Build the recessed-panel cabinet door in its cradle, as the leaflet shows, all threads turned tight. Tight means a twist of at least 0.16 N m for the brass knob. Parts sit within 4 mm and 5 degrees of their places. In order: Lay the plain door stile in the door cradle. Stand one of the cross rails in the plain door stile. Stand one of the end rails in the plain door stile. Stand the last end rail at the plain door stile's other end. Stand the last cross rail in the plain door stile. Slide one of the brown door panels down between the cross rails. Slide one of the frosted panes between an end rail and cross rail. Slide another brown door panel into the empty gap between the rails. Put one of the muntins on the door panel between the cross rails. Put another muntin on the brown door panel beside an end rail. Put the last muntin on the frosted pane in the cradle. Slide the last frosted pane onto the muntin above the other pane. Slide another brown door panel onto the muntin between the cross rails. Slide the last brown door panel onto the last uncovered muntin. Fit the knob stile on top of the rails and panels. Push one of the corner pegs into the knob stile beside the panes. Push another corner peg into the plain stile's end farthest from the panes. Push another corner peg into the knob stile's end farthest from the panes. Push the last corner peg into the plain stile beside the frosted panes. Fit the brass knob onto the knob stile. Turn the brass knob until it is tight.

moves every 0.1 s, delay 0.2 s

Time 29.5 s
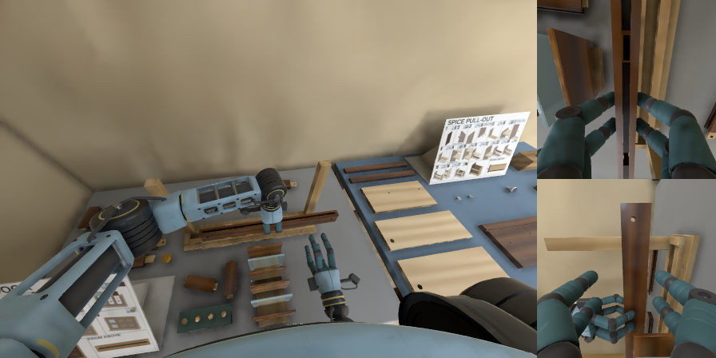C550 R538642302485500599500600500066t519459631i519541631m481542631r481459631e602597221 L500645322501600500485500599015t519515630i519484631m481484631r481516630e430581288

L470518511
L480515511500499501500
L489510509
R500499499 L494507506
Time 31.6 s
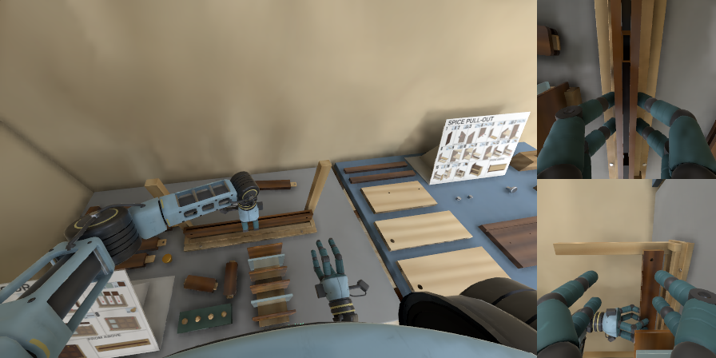C550 R541641299485500599500600500066t519459631i519541631m481542631r481459631e604594220 L483655328501600500485500599015t519515630i519484631m481484631r481516630e422583285

L499507503
L499506501
L498505499
L497503499
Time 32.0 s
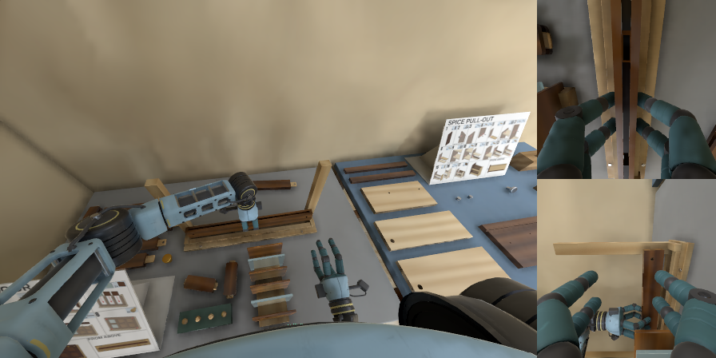C550 R541641299485500599500600500066t519459631i519541631m481542631r481459631e604594220 L483658330504600499486501599015t519515630i519484631m481484631r481516630e422584284

L496503499500500500500
L497502499
L498503499500500501500
L499504500500500502500
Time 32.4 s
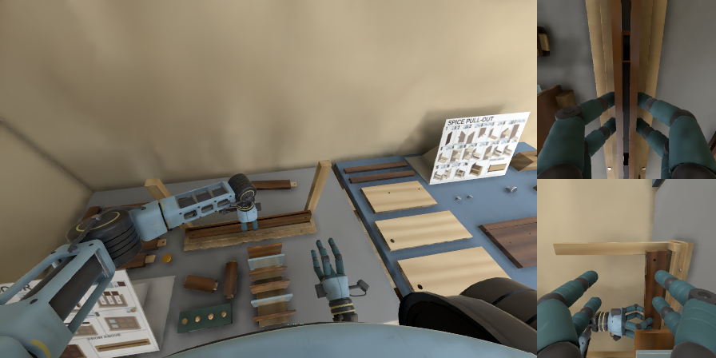C550 R541641299485500599500600500066t519459631i519541631m481542631r481459631e604594220 L482659330504600500486501599015t519515630i519484631m481484631r481516630e422585284

L500506500
L500506500500500502500
L500506499
L500506499500500501500
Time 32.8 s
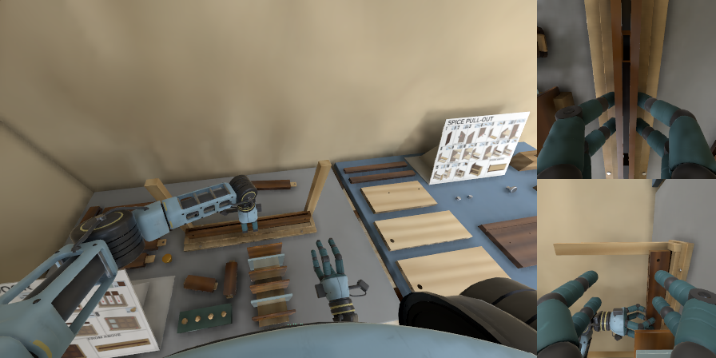C550 R541641299485500599500600500066t519459631i519541631m481542631r481459631e604594221 L482661330502600499485501599015t519515630i519484631m481484631r481515630e423585284

L500505499
L500503499
hold
hold
